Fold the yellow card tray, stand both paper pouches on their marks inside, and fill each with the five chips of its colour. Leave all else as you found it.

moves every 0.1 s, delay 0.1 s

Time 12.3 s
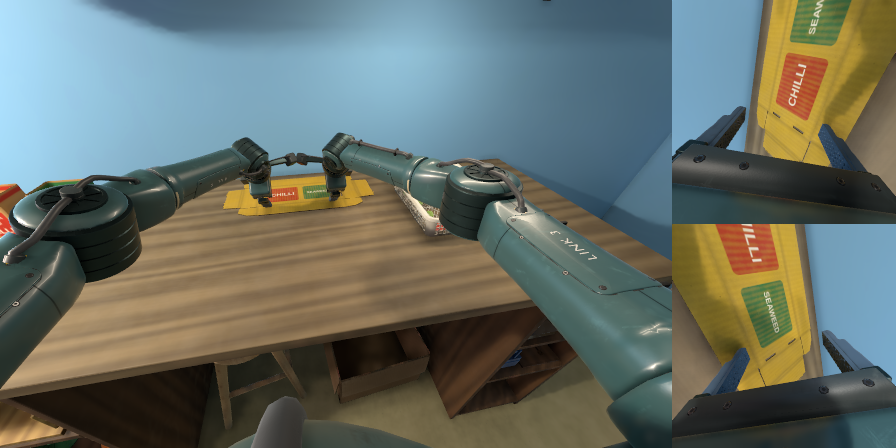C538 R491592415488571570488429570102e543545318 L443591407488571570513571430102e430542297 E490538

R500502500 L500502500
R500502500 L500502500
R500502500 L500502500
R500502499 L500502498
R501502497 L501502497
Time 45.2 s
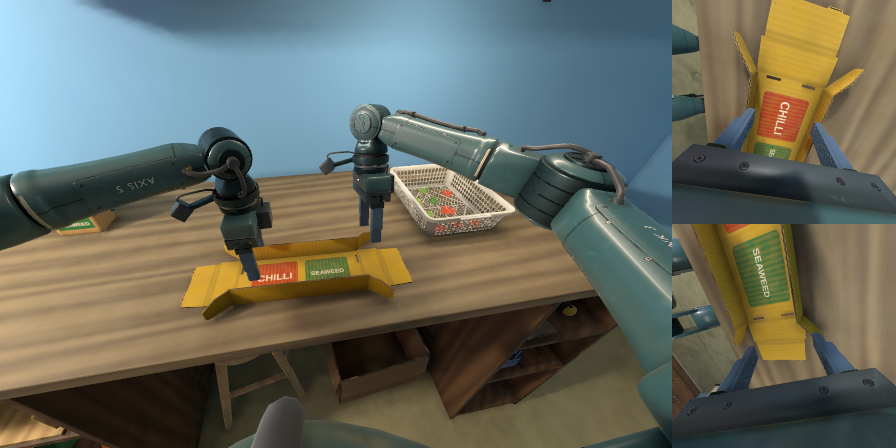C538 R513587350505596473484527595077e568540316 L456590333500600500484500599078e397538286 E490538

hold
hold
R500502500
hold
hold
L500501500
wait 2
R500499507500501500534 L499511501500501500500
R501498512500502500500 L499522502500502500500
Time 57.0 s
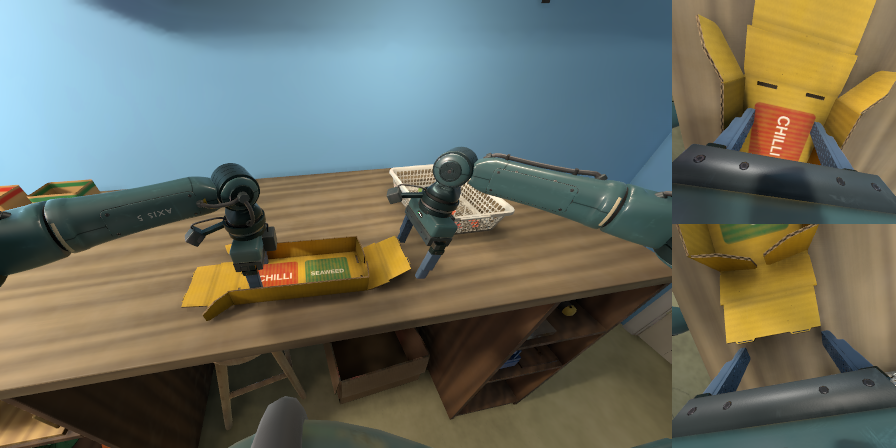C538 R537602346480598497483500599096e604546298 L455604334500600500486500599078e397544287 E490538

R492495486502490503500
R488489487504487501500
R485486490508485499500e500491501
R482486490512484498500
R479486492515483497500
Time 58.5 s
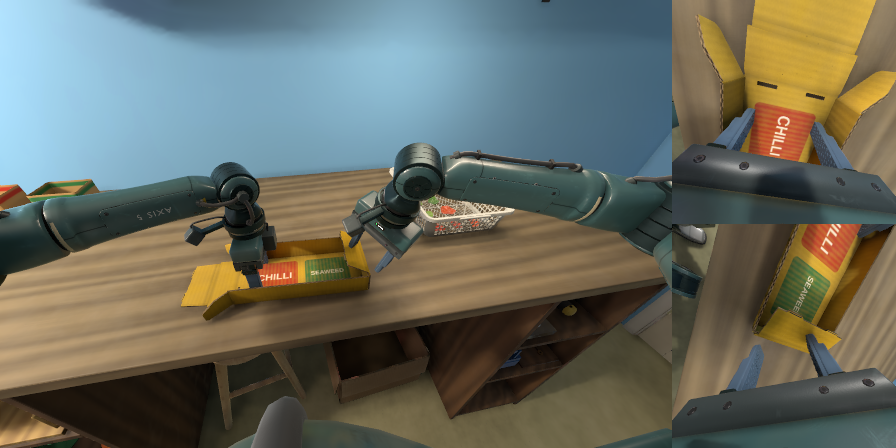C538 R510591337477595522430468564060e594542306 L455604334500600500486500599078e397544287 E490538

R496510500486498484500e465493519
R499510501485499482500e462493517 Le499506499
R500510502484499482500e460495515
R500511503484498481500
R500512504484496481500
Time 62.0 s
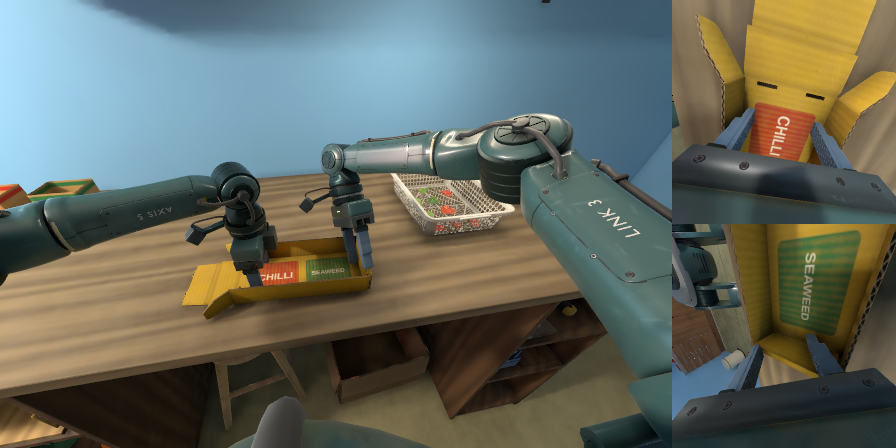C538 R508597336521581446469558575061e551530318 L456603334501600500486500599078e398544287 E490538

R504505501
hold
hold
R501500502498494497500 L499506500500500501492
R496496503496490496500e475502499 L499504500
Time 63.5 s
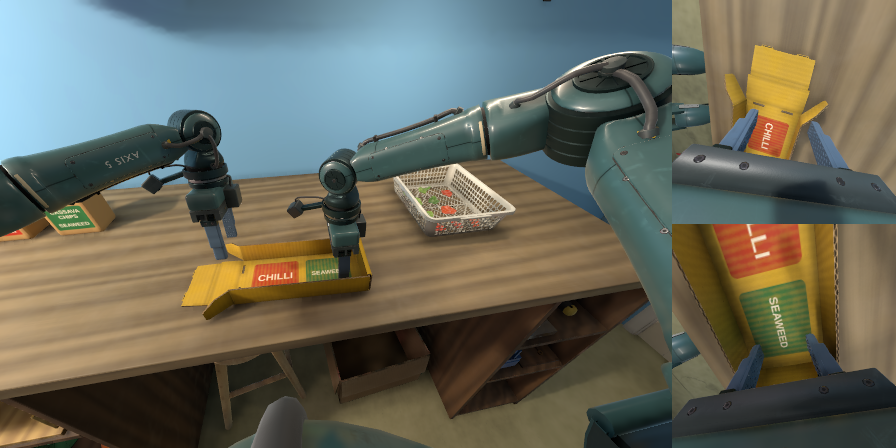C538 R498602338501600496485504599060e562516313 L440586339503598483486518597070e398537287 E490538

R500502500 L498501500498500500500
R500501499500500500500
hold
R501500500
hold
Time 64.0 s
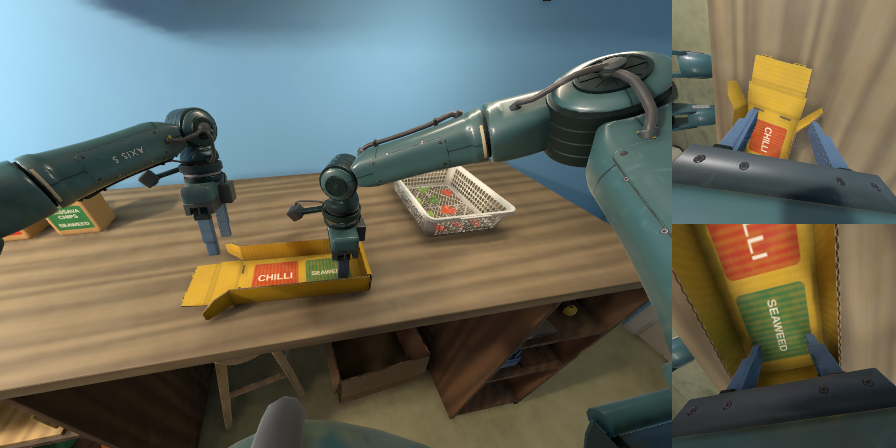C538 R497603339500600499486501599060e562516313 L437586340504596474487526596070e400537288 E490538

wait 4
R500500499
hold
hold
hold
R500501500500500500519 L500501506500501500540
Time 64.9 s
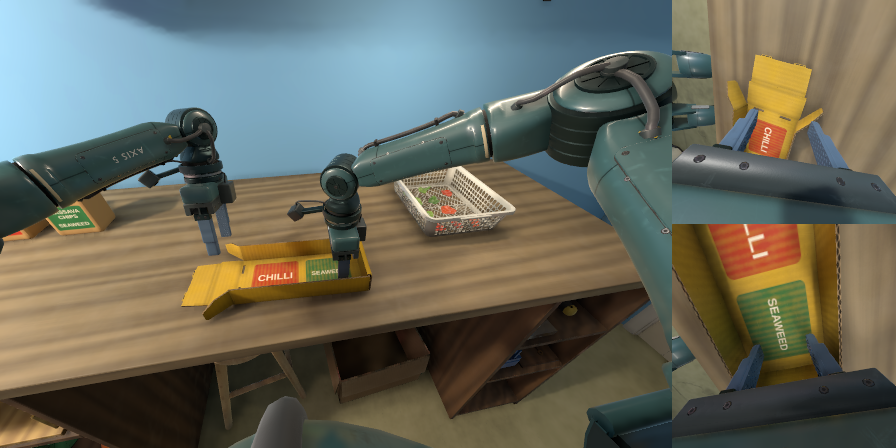C538 R498603338500600499486501599060e562516313 L437586340504597474486526596070e400537288 E490538

R500503500 L499502512
R500505500 L500504509499501500500
R500506500 L500508503498501500500
R500507500e496500501 L500518501494500499500
R500510500 L500527501491500499500
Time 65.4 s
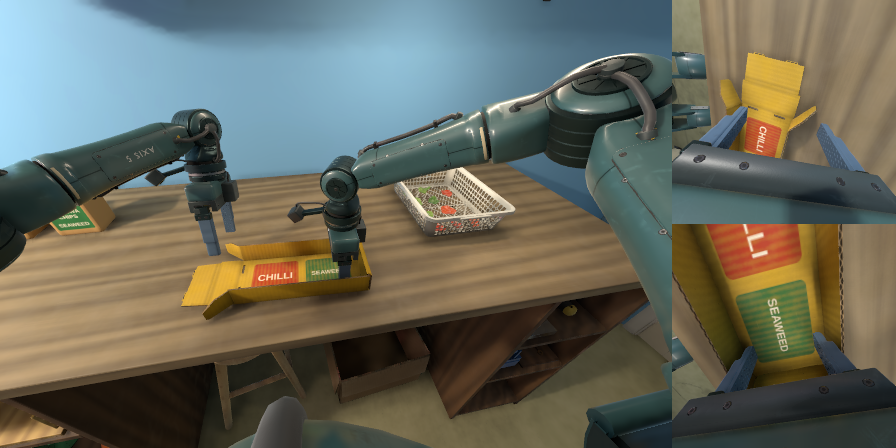C538 R498604339500600500486500599079e562517314 L436588343503596473488527595102e404538290 E490538

R500512500 L502523493489500499500
R500514500 L503512481489500499500e500505500
R500515500 L505505469493500499500e479498491
L507502459
L508502460501500500500
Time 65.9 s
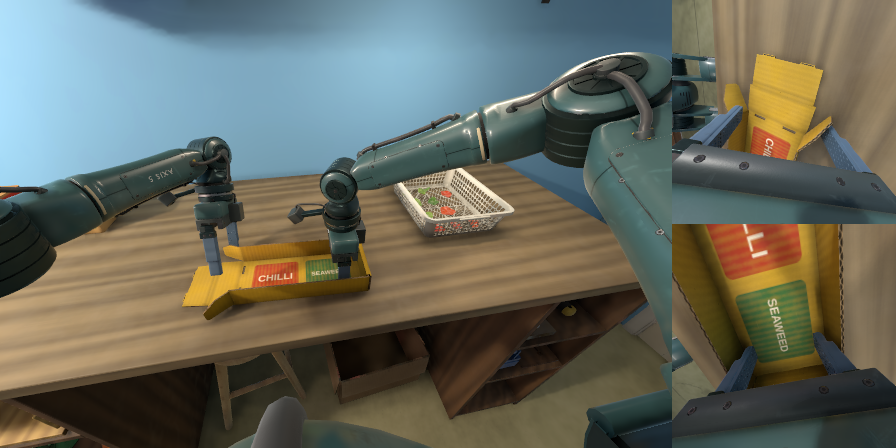C538 R497604339500600500486500599079e561516314 L438597336505590457489543589110e405542291 E490538

L507502468502500500500
L505505479508500501500
L502509490517500502500
L500512496524500503500
L500514499527500503500
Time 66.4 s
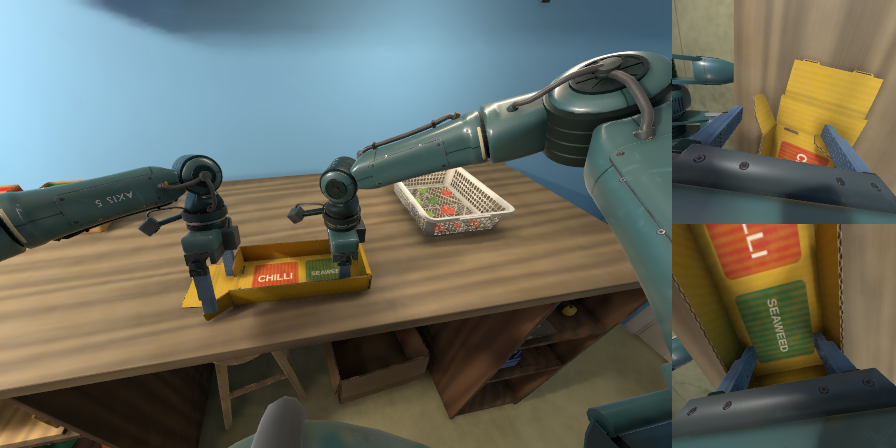C538 R498604339500600500486500599079e561516314 L441598321503594467488533594110e389541281 E490538

L501510501521500502500e482504484
L501505501509500500500
hold
hold
hold
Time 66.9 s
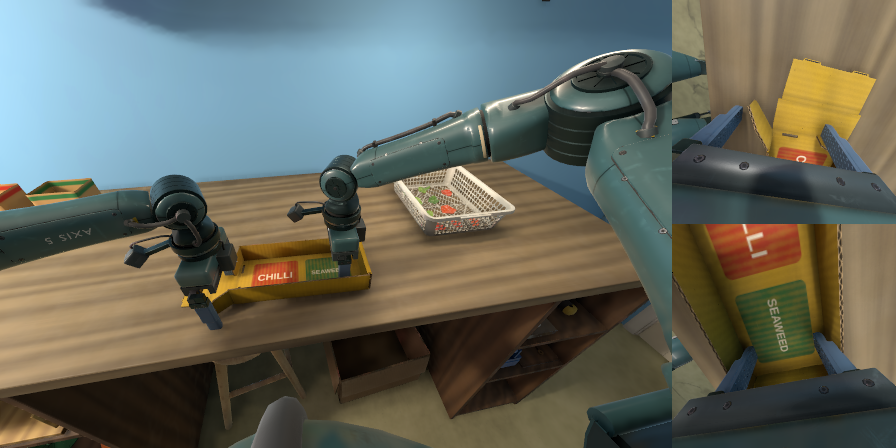C538 R498603339500600500486500599079e561516314 L441602320500600501487499599110e382541274 E490538

hold
L500501502500501500500
L500501503
hold
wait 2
L499501505500500498460
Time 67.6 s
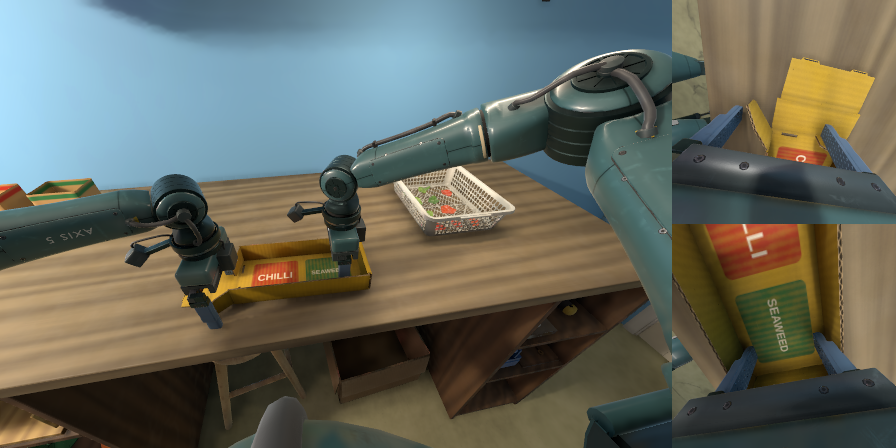C538 R498603339500600500486500599079e561516314 L441602320500600501487499599110e382541274 E490538

L497501508500500496460
L496501511500500494460
L497501514501500492468
L497501518501500489500
L498501520501500488500
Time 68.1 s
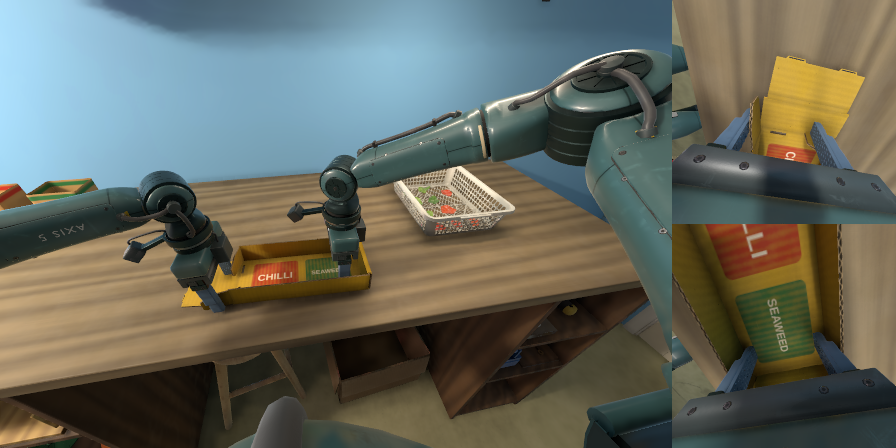C538 R498603339500600500486500599079e561516314 L440602324509600502487499599078e380543273 E490538

L501500518502500488500
L505500515502500487500
L512500510502500487500
L518501506501500489500
L521501504501500492500
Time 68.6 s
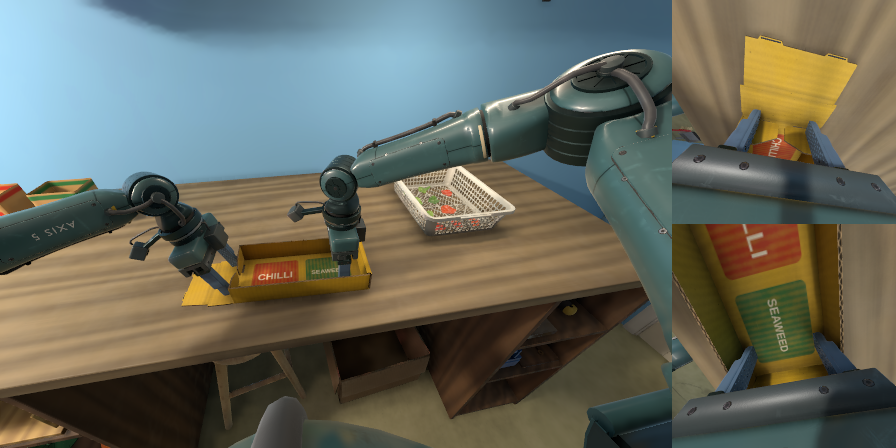C538 R498603339500600500486500599079e561516314 L442602332531595504487500599064e379547270 E490538

L523501504500500495500
L521501503
L515501502
L508502502500500501500
L501502502500500503500
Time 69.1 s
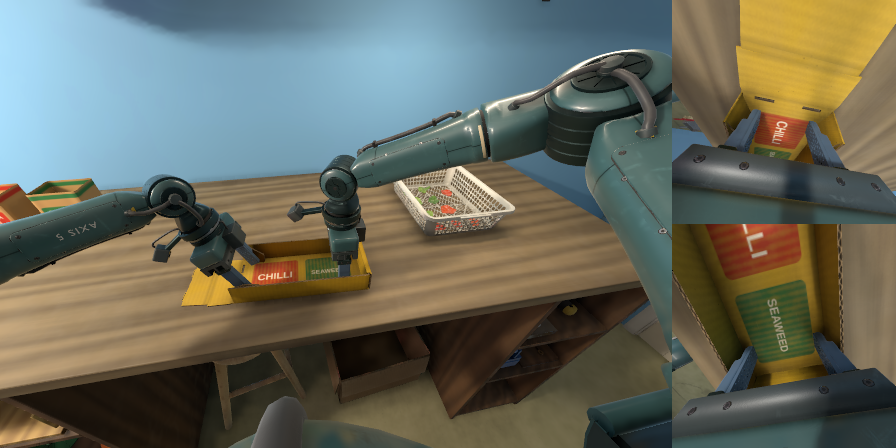C538 R497603339500600500486500599079e561516314 L452602333538592505487500599064e382549274 E490538

L492502501499500507500
L484501499498500512500
L476501498498500515500
L471500498498500517500
L471499498497500518500
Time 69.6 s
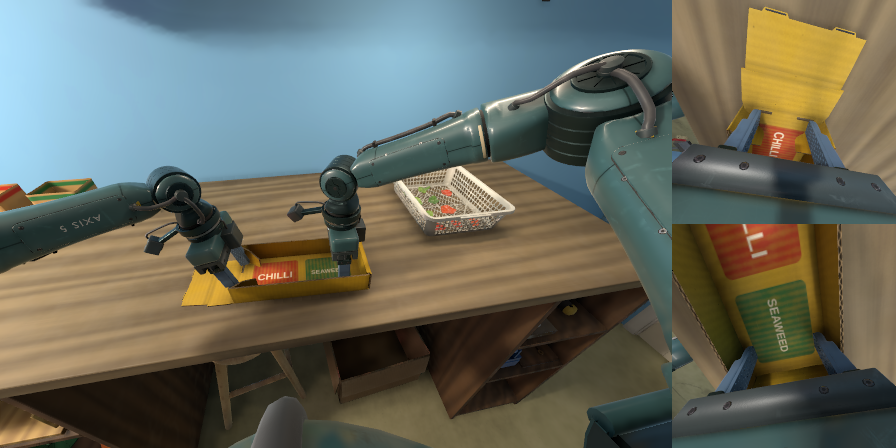C538 R497603339500600500486500599079e561516314 L446601332523597504488499599064e383546275 E490538

L475497499497500517500
L485498500498500511500
L494501500
L498502501500500501500
hold
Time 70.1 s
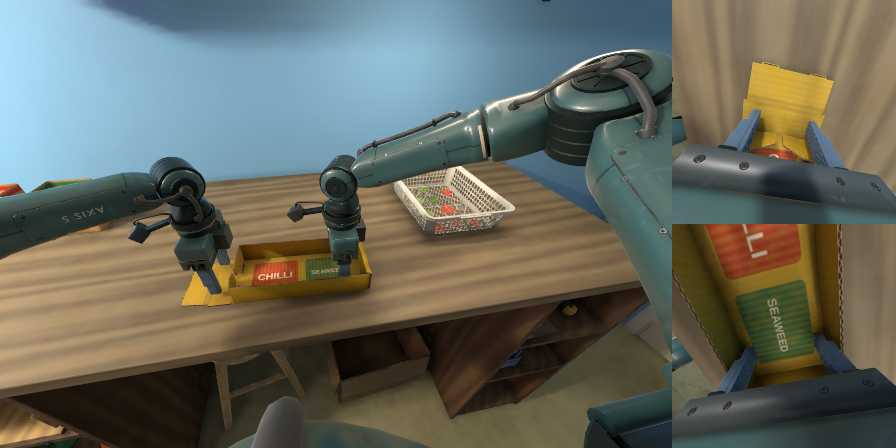C538 R497603339500600500486500599079e561516314 L436600331500600500488500599064e384541277 E490538

hold
L492499500499500500540
L484497499499500500540
L481498499500500500540
L483500500500500500537
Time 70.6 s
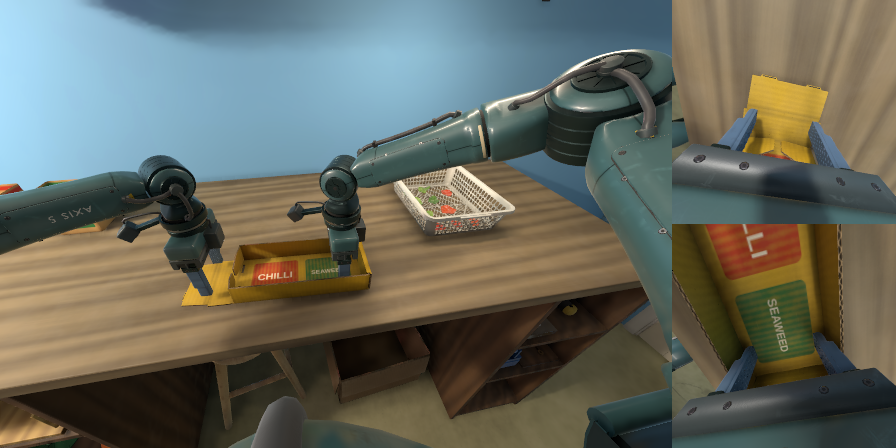C538 R497603339500600500486500599079e561516314 L431599330500600500487500599077e383541275 E490538

L487503500
L491506500
L495509501
L498510502
L499509502e500500500
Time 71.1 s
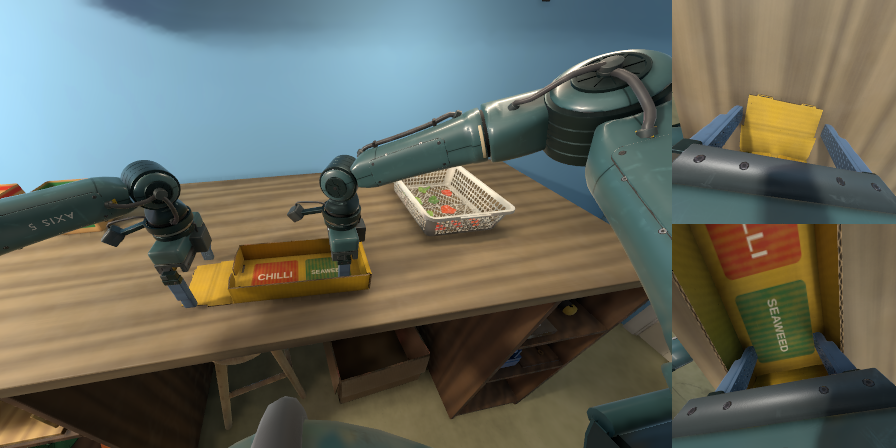C538 R497603339500600500486500599079e561516314 L426601330500600500487500599110e379541272 E490538

L500508501e500499500
L500508501
L500508501
L500507502
hold
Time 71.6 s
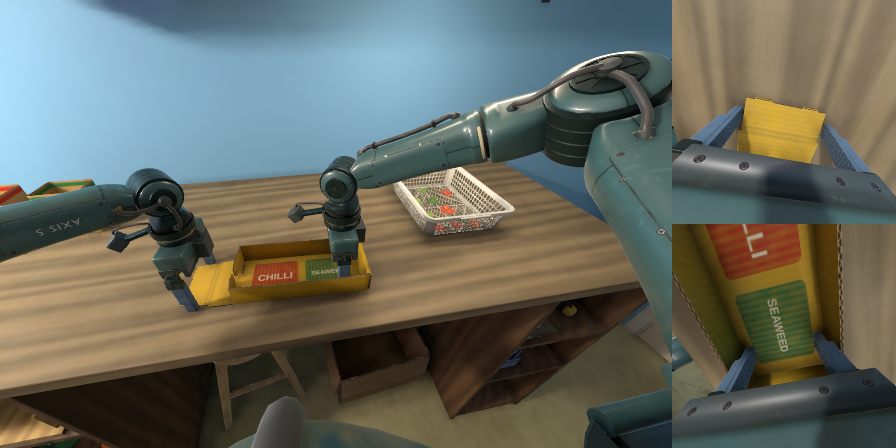C538 R497604339500600500486500599079e561516314 L426604330500600500488500599110e380542272 E490538

hold
L500507502501500500495
hold
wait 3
L500507502501500499495
hold
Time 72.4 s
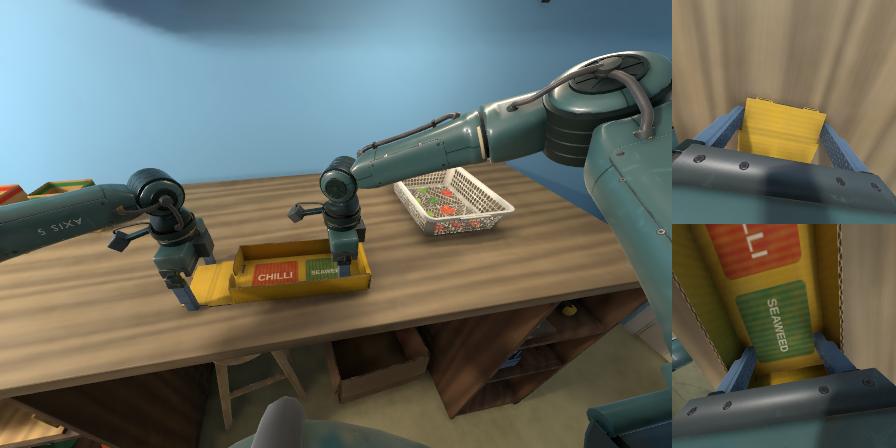C538 R497604339500600500487500599079e561516314 L426604330499600499488501599106e380542272 E490538

hold
L500506502
L500505502
L500502502501500501500
L500499502
L501495502501500503500
L501490502500500505500
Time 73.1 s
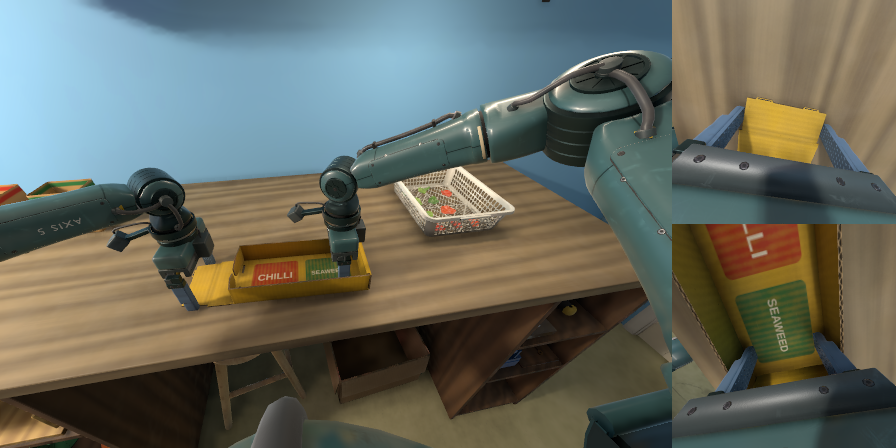C538 R497604339500600500487500599079e561516314 L426604330499600499488501599105e380542272 E490538

L503487502500500507500
L505484502500500508500
L508483502500500509500
L511483502499500509500
L514484503499500509500
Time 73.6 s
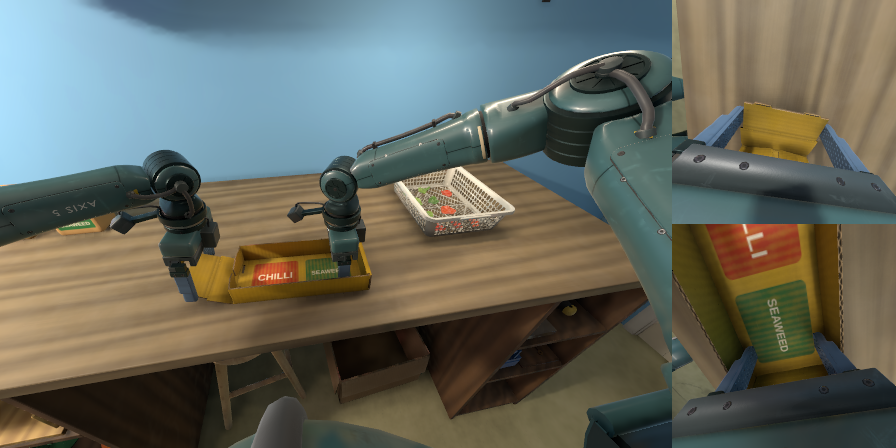C538 R498604339500600500486500599079e561516314 L428596330485599498487500599105e385537277 E490538

L516486503499500509500
L514491503500500507500
L507497502500500504500
hold
hold
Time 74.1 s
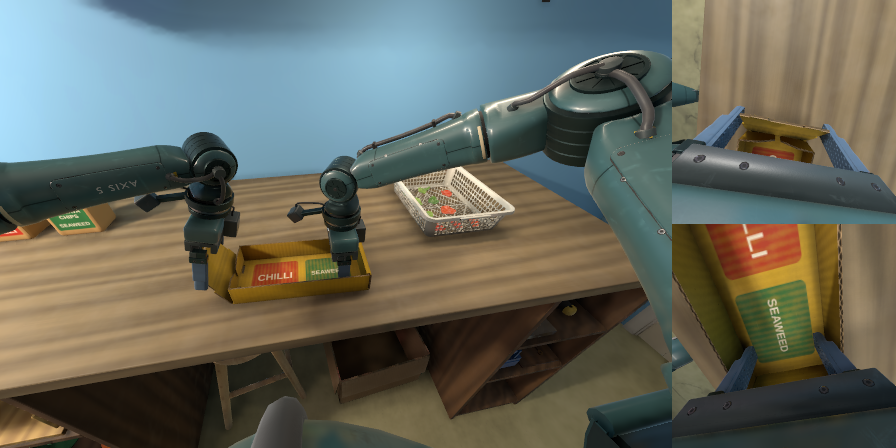C538 R497604339500600500486500599079e561516314 L434590331471596496487500599104e394533284 E490538

L500502501500500499495
hold
L500501502
L500501502500500500495
R500501501
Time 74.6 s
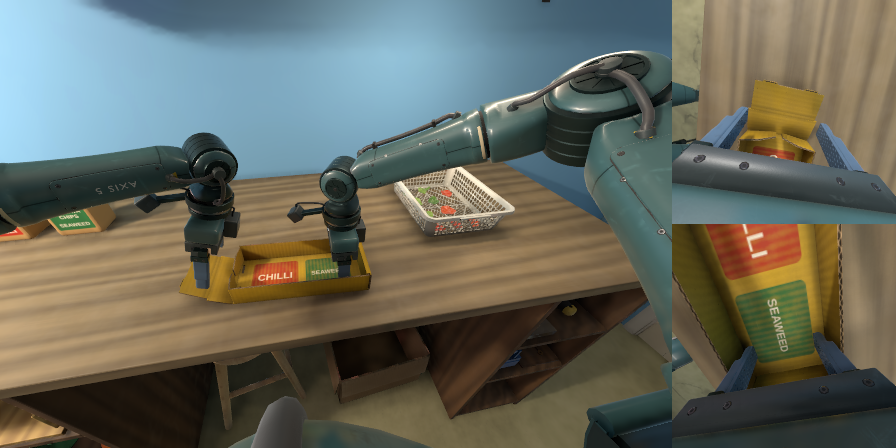C538 R497604339500600500486500599079e561516314 L434590331471596497487500599096e393533284 E490538

hold
hold
hold
R500502500500500500500
R500504500 L500501500
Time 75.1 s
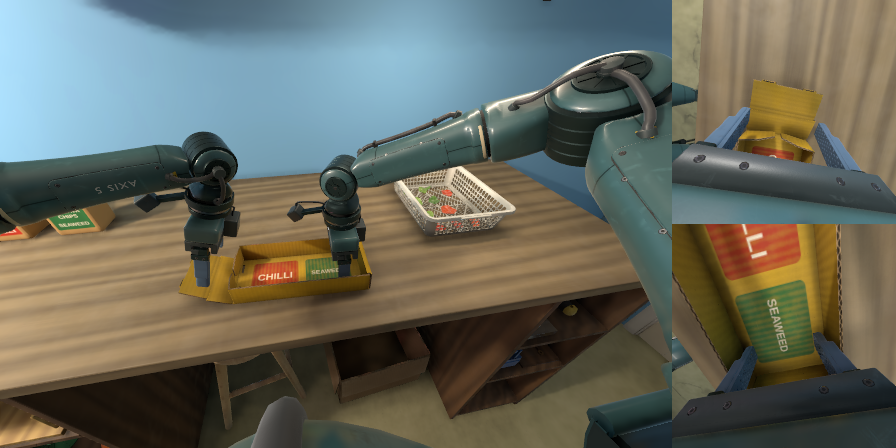C538 R498604339500600500486500599079e561516314 L434590330471596497487499599091e393532283 E490538

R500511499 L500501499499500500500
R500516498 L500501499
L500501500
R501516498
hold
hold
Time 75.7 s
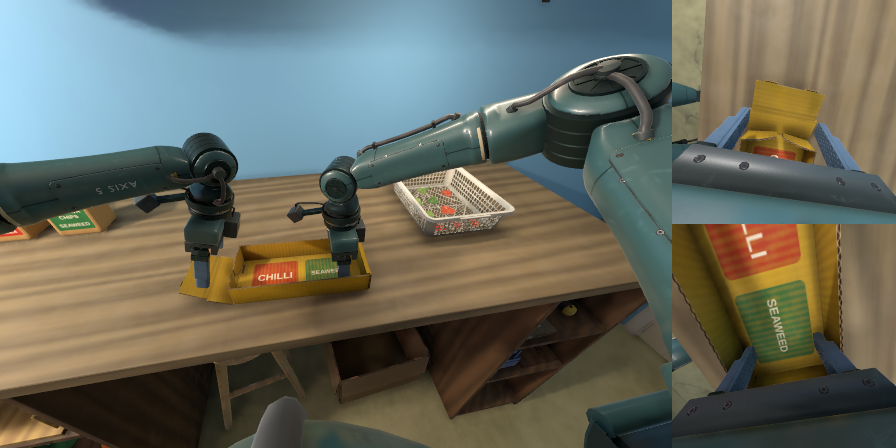C538 R497604339500600500486500599079e561517314 L434590330471596496487500599091e393533284 E490538

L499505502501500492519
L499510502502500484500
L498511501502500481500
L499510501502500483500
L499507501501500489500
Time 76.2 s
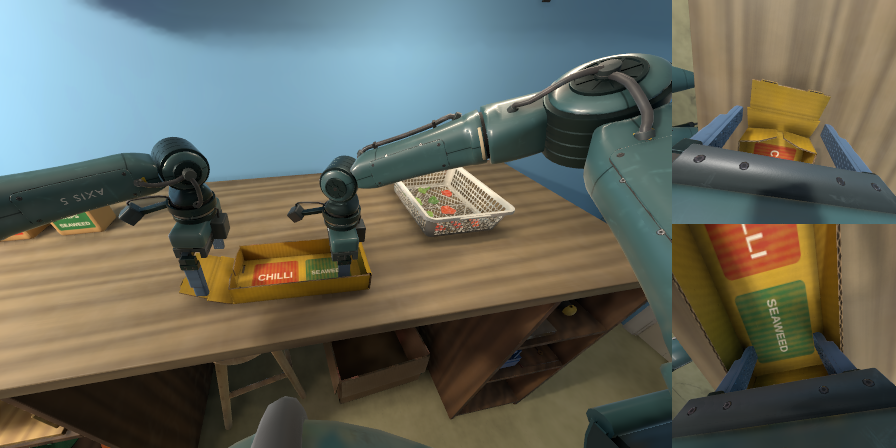C538 R497604339500600500486500599079e561517314 L434593330493600499487500599110e386536278 E490538

L500504501500500495500
hold
hold
hold
L495505500
L491510498
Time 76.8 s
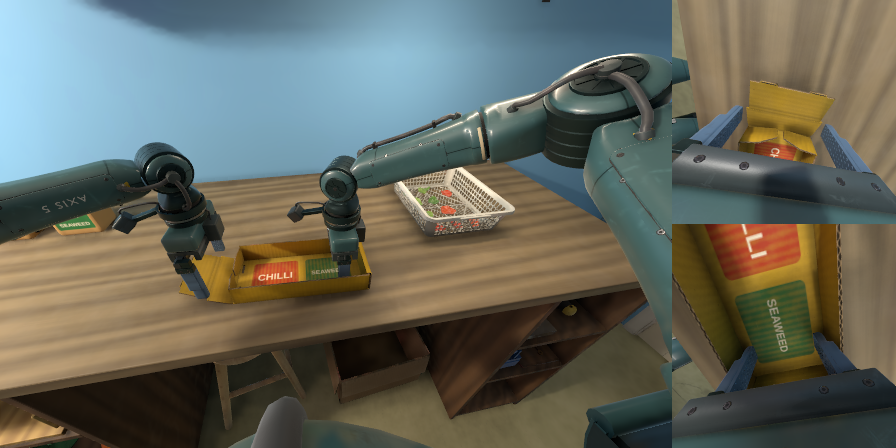C538 R497604339500600500486500599079e561517314 L434594330500600500487500599110e383539275 E490538

L488514498
L488515500
L491515501
L497513501
L499510501
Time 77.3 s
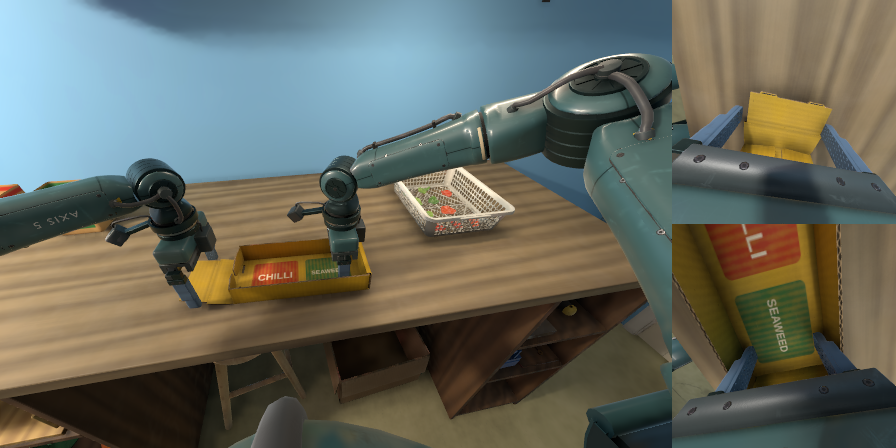C538 R497604339500600500486500599079e561517314 L429601329500600500487500599110e380542272 E490538

L500509501
L500509501
L500508501
L500508501
hold
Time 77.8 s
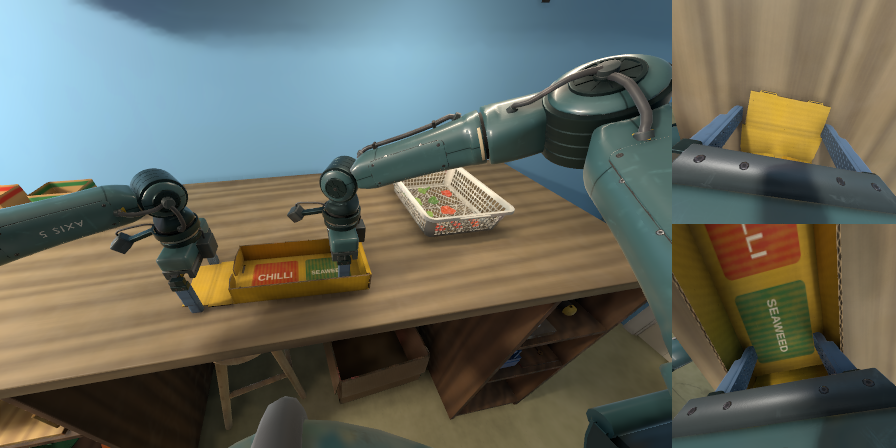C538 R497604340500600500486500599079e561517314 L428604329500600501487499599109e380543272 E490538

hold
L498503503498501500500
L496498504
L496497504
hold
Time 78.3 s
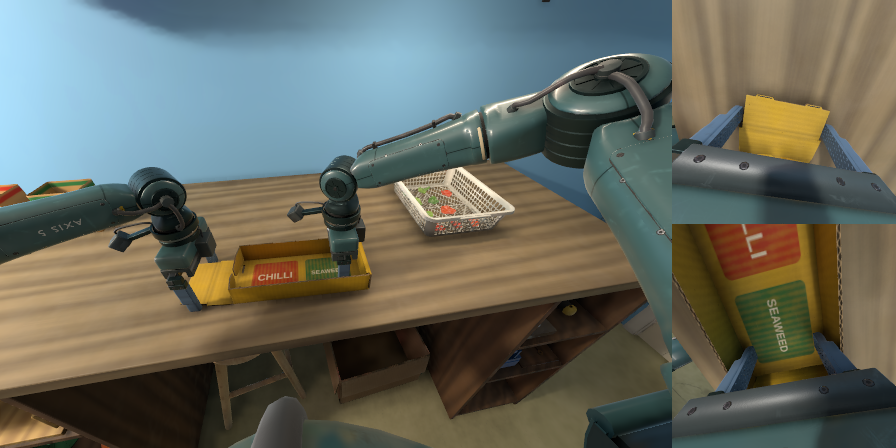C538 R497604339500600500486500599079e561517314 L427603330499600501488499599110e380543272 E490538

L500502501
L500505501
L500508501
L500508502
hold
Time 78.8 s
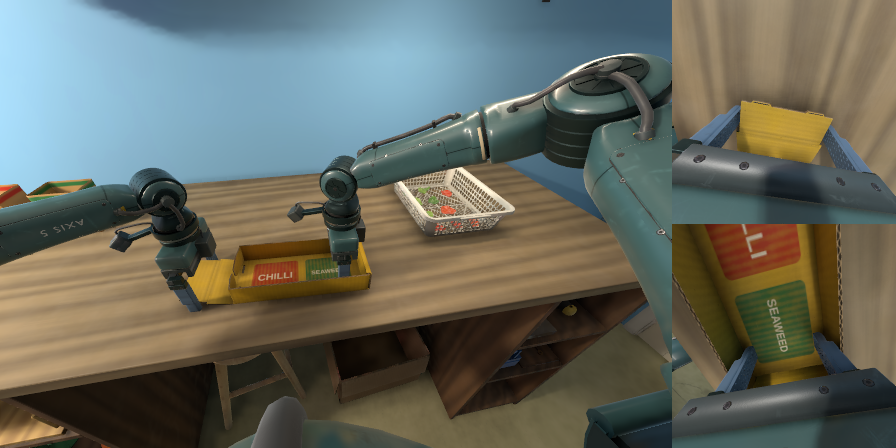C538 R497604339500600500486500599079e561517314 L427604330500600500488500599110e380543272 E490538

hold
L500506502501500500495
hold
hold
L500506502501500500495
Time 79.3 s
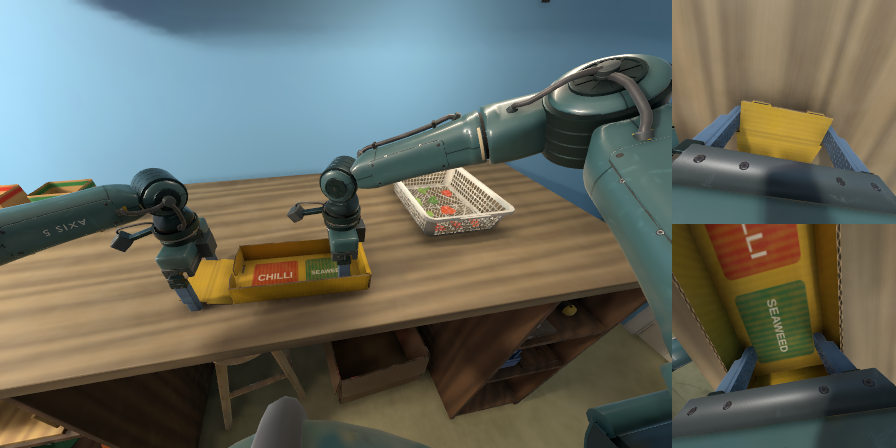C538 R497604339500600500486500599079e561517314 L427604330499600499488501599106e380543273 E490538

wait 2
L500505502
L502504502
L503501502
L503498502501500501500
L503494502500500503500
R501516498500500500500 L503490502500500505500
L504487502500500506500
L506484502500500507500
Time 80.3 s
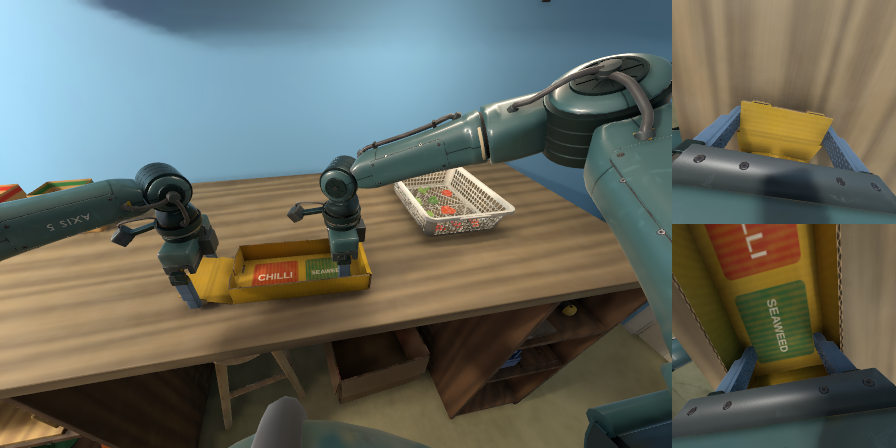C538 R497604339500600500486500599079e561517314 L428602330495600499488501599106e382542274 E490538

L508482502500500509500
L509482503500500510500
L511483503500500511500
L514484504500501510500
R501517499 L512488504500501508500
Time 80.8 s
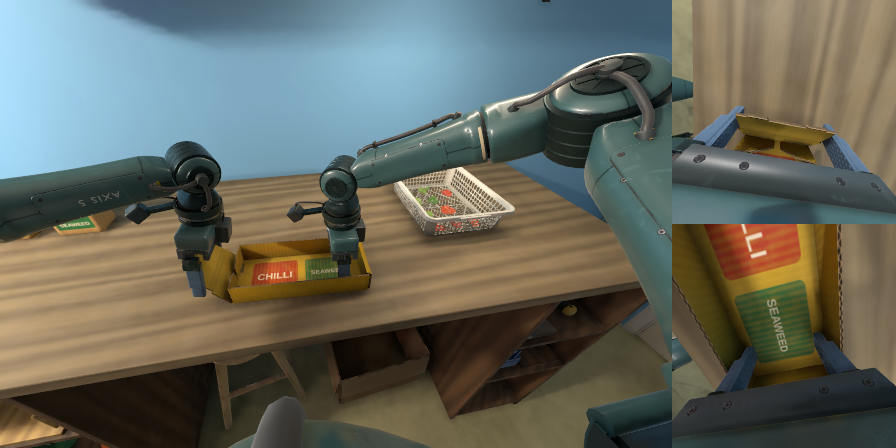C538 R497604339500600500486500599079e561516314 L432594330480598497487501599106e390536281 E490538

L506493503
L502495502
R501518499500500499500
hold
hold
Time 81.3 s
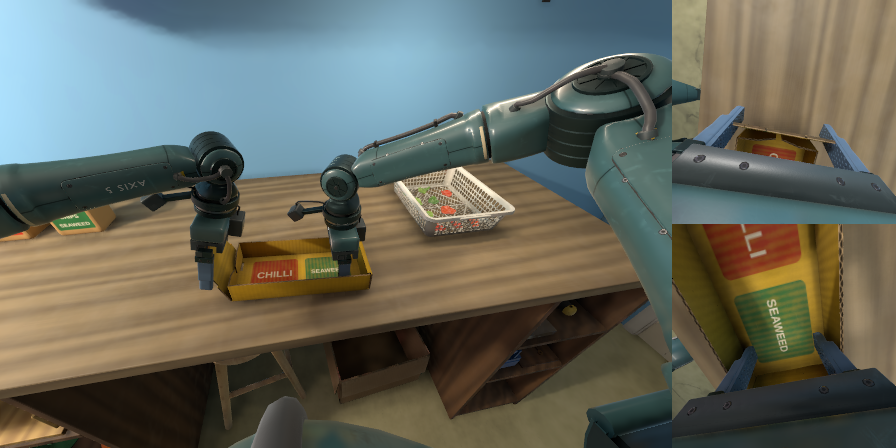C538 R497603339499600500486500599079e562517314 L436590331471596496487501599106e395534285 E490538

R501511498 L495502501501501496510e492497494
R501504498 L489504500502501492500e482500487
R500503499 L481508498502501487500
R500506499 L474511497502500484500
R500508500 L471515497502500482500
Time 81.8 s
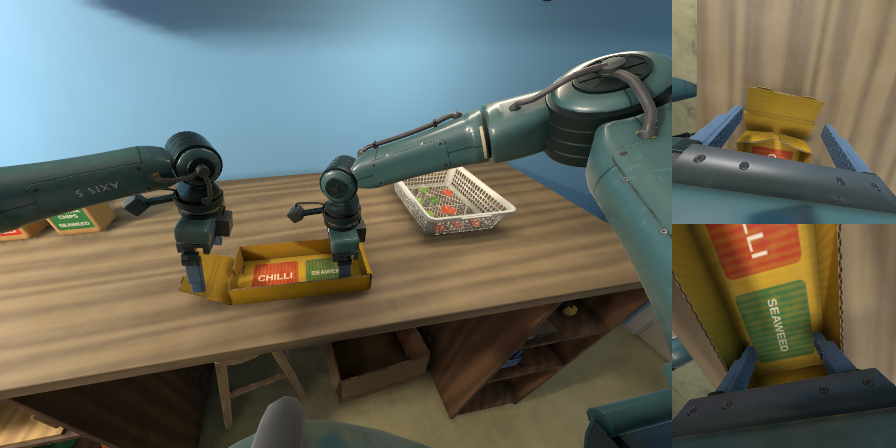C538 R498604338500600500486500599079e561516313 L432591330482598498488500599110e388535279 E490538

R500511500 L473518497502500482500
R500514500 L479519498502500483500
R500516500 L485517500502500486500
L492511501501500492500
hold
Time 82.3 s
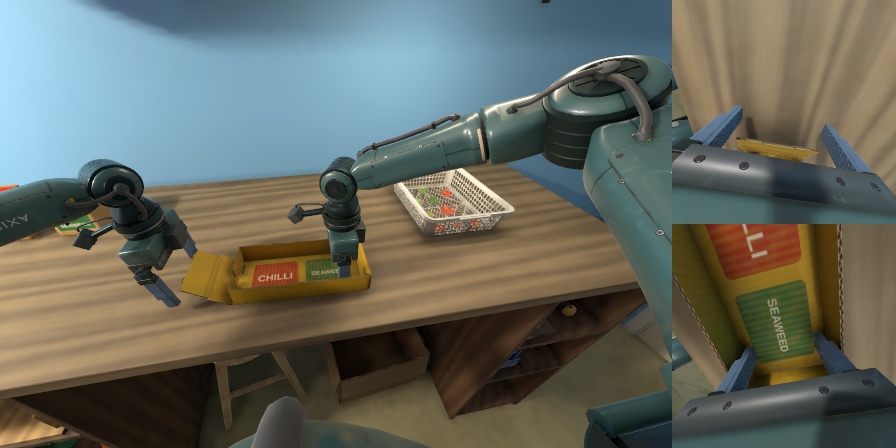C538 R497604339500600500486500599079e561517314 L420599329511599502488499599110e373543264 E490538

hold
hold
L499503506500502498460
L498504509501504495460
L502504501501505494460
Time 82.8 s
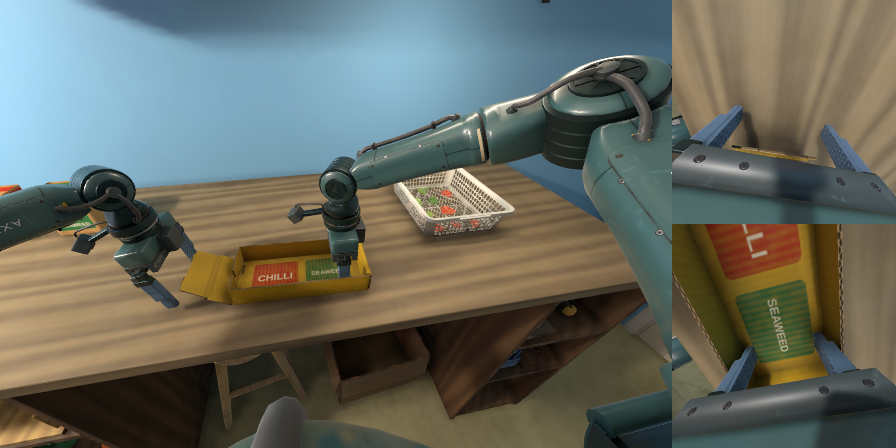C538 R497604339500600500486500599079e561517314 L418601330518598503490499599105e373544263 E490538

L507502491502507495460
L511495489503510497500
L514489491504513500500
L517485494507515503500
L519485496511516505500
